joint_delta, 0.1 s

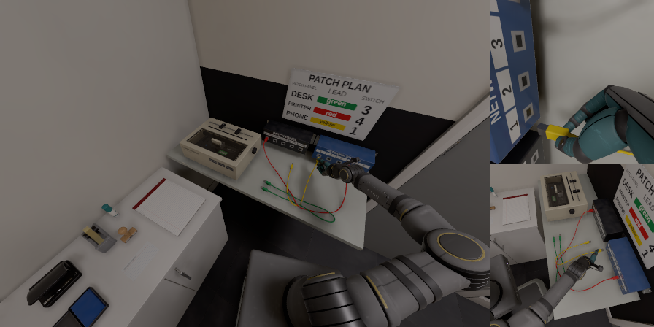R joints 68 70 71 99 110 -22 -7, 629 -63 98, 88 47 -10, -6 -10 -99, 1, tips 13 30 104, 13 49 105, 5 38 53. Torso joints 523. Base. Camera 16 174 693, 65 14 -74, 21 -98 0

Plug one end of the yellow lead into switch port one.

R487583504444513511445499t501512495i502489496m500500500 B500500500
